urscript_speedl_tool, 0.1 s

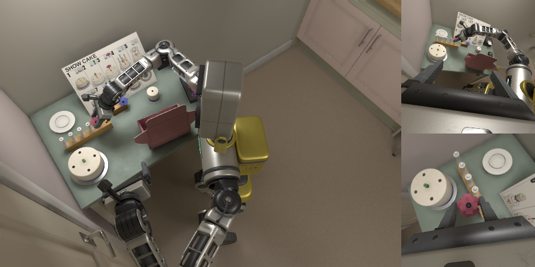R -452 1206 675, -54 82 -20, -36 0 93, 49. L -207 864 299, -25 57 78, 88 -19 43, 110. Base. Camera 1360, 1 89 45, 100 -2 0

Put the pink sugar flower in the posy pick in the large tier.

speedl(in_tool([0.116, -0.145, 0.044, 0.29, -0.01, -0.35]), a=5) # right
rq_move(143) # right
speedl(in_tool([0.000, 0.000, 0.000, 0.00, 0.00, 0.00]), a=5) # left
rq_move(0) # left
set_base([0.000, 0.000, 0.00])
